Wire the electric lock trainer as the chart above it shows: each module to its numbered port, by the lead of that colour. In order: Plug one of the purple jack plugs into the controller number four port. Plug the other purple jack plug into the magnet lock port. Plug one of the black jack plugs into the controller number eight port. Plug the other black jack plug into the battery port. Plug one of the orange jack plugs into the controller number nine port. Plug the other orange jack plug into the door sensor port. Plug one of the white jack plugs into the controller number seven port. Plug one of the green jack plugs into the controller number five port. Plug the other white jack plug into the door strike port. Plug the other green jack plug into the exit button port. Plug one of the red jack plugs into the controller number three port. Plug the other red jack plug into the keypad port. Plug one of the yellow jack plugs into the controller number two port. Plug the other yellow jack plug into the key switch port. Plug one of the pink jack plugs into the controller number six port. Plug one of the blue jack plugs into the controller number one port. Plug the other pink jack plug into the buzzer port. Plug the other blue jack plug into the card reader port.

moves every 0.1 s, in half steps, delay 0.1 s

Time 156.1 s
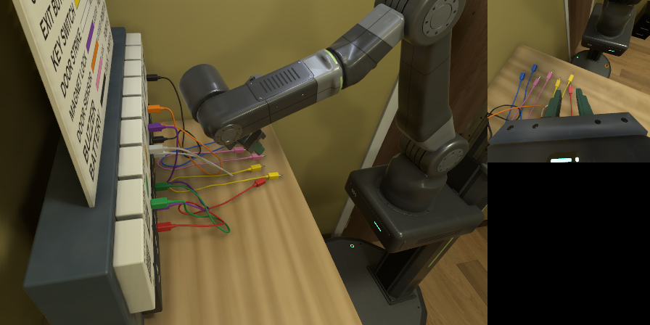C542 R514629401544581538566500425028e571543396

R508584501498502501500
R506554501
R503528500
R501510502
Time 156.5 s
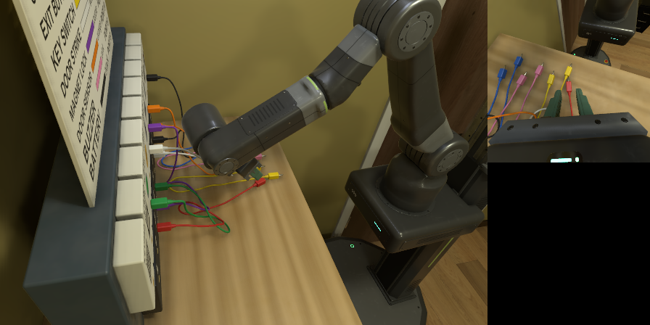C542 R515648402546581536562499422028e564549394

hold
hold
hold
R507506503
R512514506
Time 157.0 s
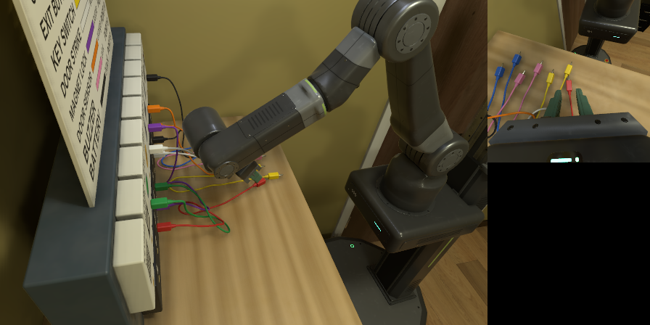C542 R515649402546581536562499422028e564549394

R518524512
R521532515500502500500
R521532515
R517526513
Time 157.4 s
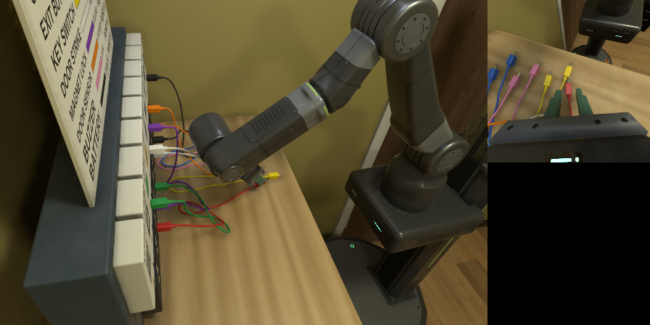C542 R519655404546581536562499421028e563549394

R511514509
R506506505
R504502502
hold
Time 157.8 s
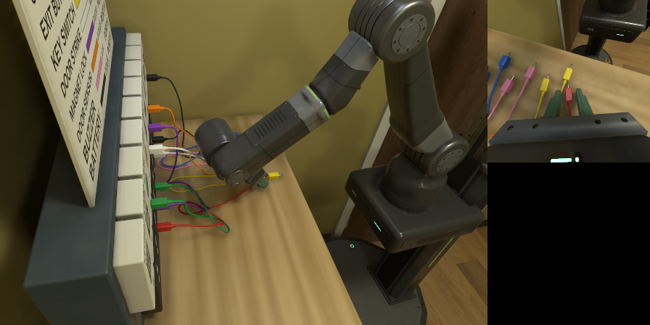C542 R521658406546581536562499421028e562549394

hold
hold
R501498502502500499472
hold
hold
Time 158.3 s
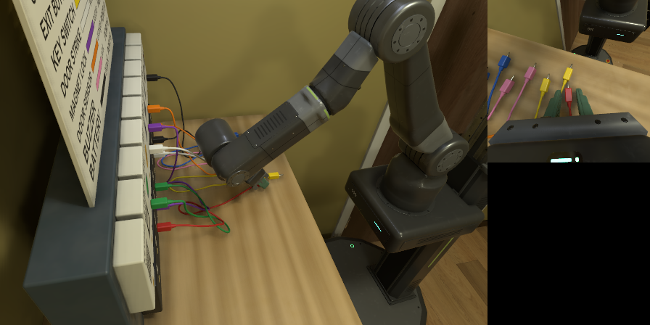C542 R521658406547581536562499421028e562550394

hold
hold
R502500499
hold
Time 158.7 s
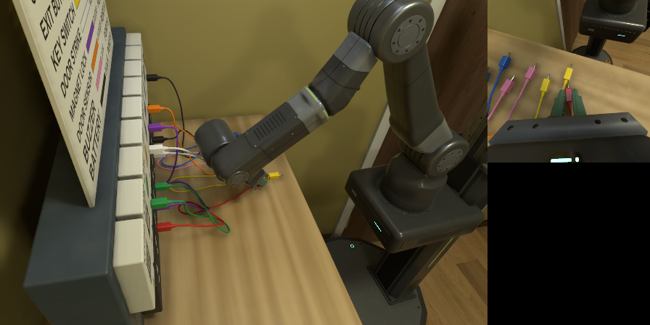C542 R521658406547581536562500421013e562550394

hold
hold
R501492502
R501480502
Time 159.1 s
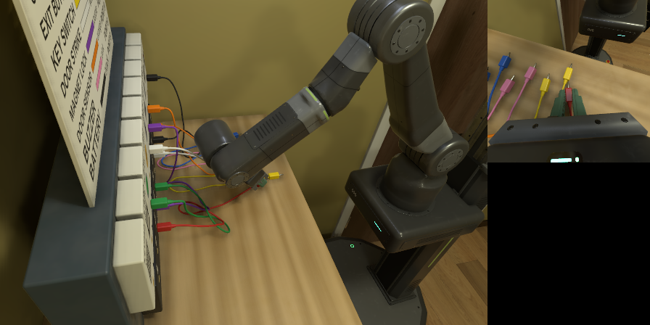C542 R521658406547580536562500421013e562550394

R501456502
R500430500
R497402500
R495382496500498500500
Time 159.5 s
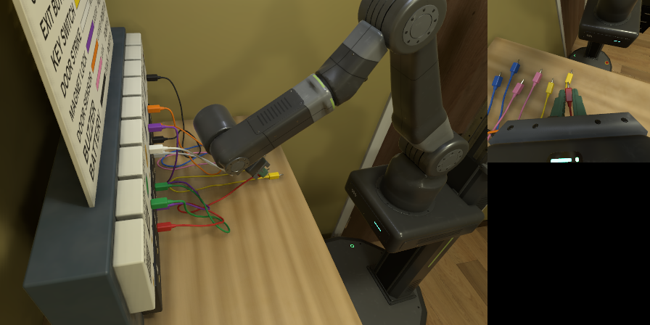C542 R520643406547581536562500421013e569544397

R496378484500486500500
R498388467500470500500
R502420444502450499500
R506452429502434499500
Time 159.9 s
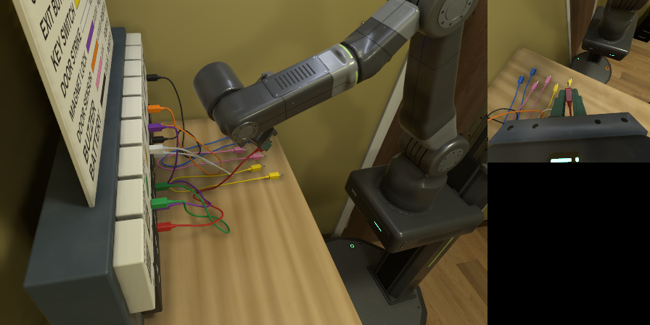C542 R519622401540581542573500432013e577539397

R507478421502426499500
R504488420500424500500
R498494422500424500500
R493494421500424500500
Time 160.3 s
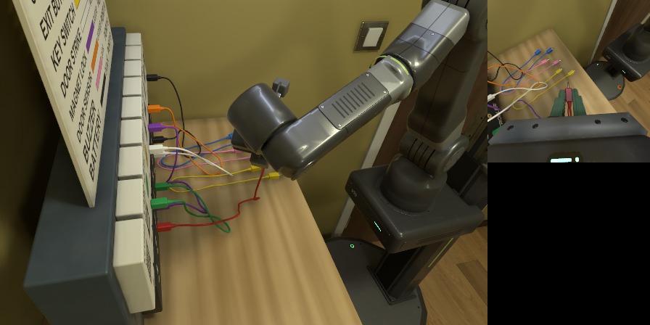C542 R519617382508580559599500487013e589536388

R488494422498424501500
R485494422498424501500
R481494420500424500500
R477494420500424500500
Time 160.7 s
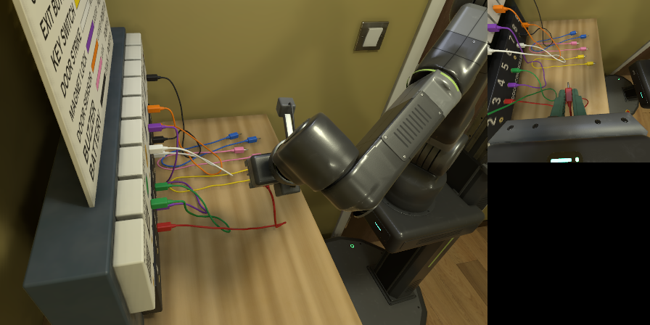C542 R516616364475580554590499543013e596534385

R473494421498424501500
R469492419498424501500
R465492417498426501500
R461494415498428501500
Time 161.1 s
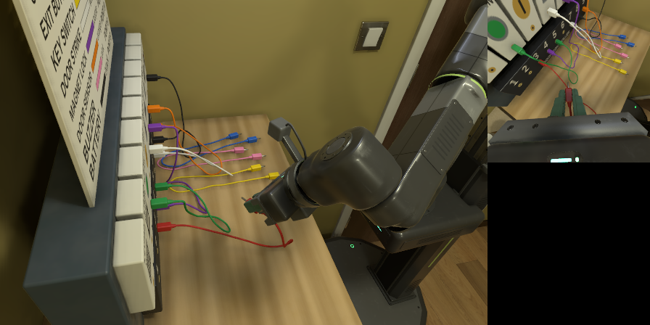C542 R510615348452580536559499581013e600533385

R454494412498430501500
R447494413498430501500
R440494413497434500500
R436492415496438501500
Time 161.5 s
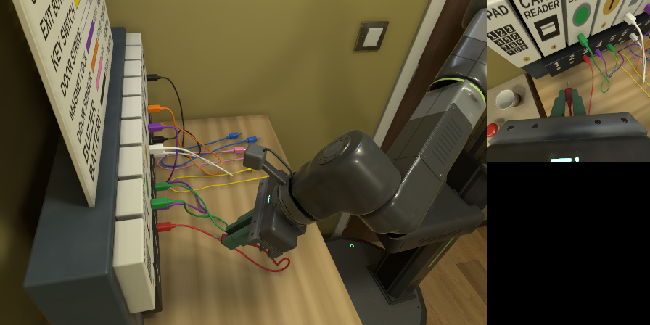C542 R498614326440580504505499600013e597535382

R437494430497452502500
R443494452498466501500
R460496472498482501500
R476498490498492501500
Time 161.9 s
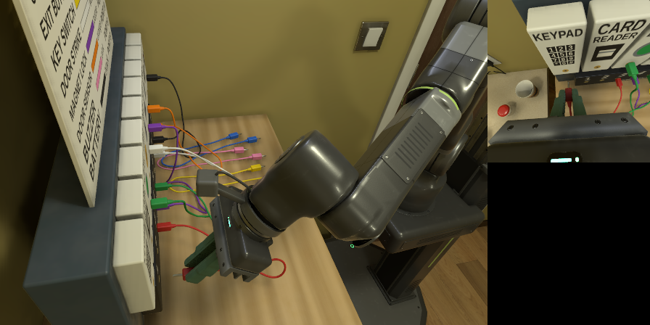C542 R486613314441580487478500597013e590540377

hold
R498498504
hold
hold
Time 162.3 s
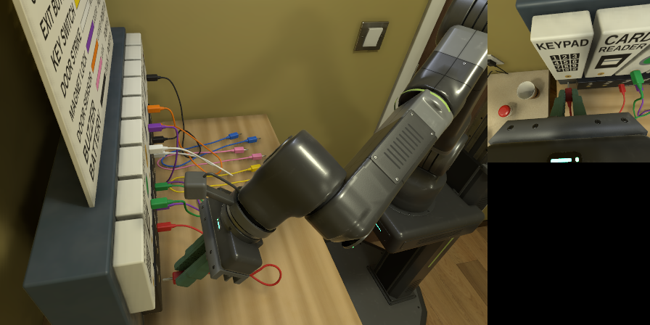C542 R485613314441579486476500597013e589541377

R501498502
hold
hold
hold
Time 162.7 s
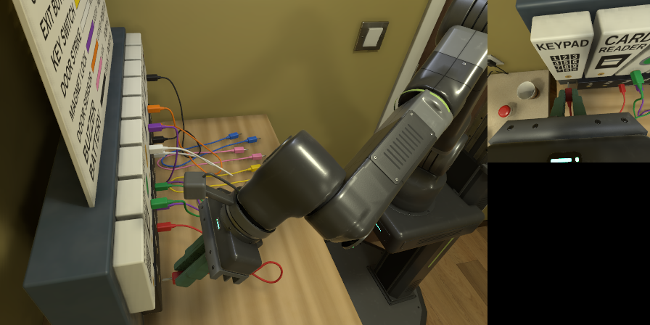C542 R485613314441579486477500597013e589541377

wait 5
R497498502
R492500503
R490500503
R491498501
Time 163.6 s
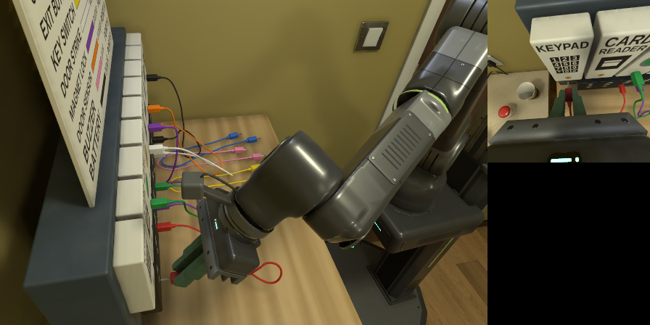C542 R484614314441579486477500597013e588541376

R491498501
R490498500
R490498500
R491498501
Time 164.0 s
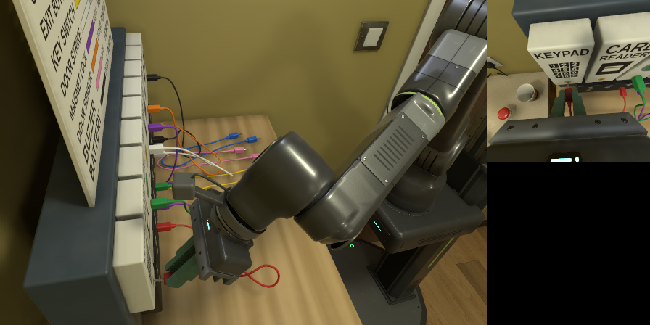C542 R482613313441579486476500597013e587542376

R491498501
R488498501
R487498499
R487498499
